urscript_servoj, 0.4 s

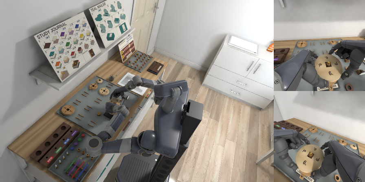R joints 75 67 -70 127 71 -75 53, 418 -172 142, 1 46 -89, 100 0 1, 58, tips 13 -3 124, 14 96 125, 6 45 67, -10 41 59, -22 40 53. L joints 18 87 -88 116 43 -70 119, 418 -105 140, 1 -60 -80, -100 -2 0, 60, tips 15 4 124, 14 -97 125, 6 -45 67, -10 -41 59, -22 -41 53. Torso joints 476. Base. Camera 106 822 1321, 12 -70 -70, -94 -31 15
servoj([1.3151, 1.1665, -1.2279, 2.2158, 1.2392, -1.3056, 0.9296]) # right
rq_move(100) # right
set_thumb([0.013, -0.003, 0.124]) # right
set_index([0.014, 0.096, 0.125]) # right
set_middle([0.006, 0.045, 0.067]) # right
set_ring([-0.010, 0.041, 0.059]) # right
set_little([-0.022, 0.040, 0.053]) # right
servoj([0.3204, 1.5258, -1.5379, 2.0246, 0.7488, -1.2132, 2.0706]) # left
rq_move(96) # left
set_thumb([0.015, 0.004, 0.124]) # left
set_index([0.014, -0.097, 0.125]) # left
set_middle([0.006, -0.045, 0.067]) # left
set_ring([-0.010, -0.041, 0.059]) # left
set_little([-0.022, -0.041, 0.053]) # left
set_torso([0.476])
set_base([0.000, 0.000, 0.0000])

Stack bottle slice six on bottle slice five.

servoj([1.3452, 1.1086, -1.2917, 2.2189, 1.1832, -1.2717, 0.8979]) # right
rq_move(140) # right
set_thumb([0.015, 0.002, 0.125]) # right
set_index([0.016, 0.089, 0.126]) # right
set_little([-0.021, 0.040, 0.053]) # right
servoj([0.3103, 1.5112, -1.5898, 2.0141, 0.7023, -1.1919, 2.0966]) # left
rq_move(137) # left
set_thumb([0.018, -0.003, 0.125]) # left
set_index([0.015, -0.091, 0.126]) # left
set_ring([-0.010, -0.042, 0.059]) # left
set_torso([0.474])
set_base([0.000, 0.000, 0.0004])
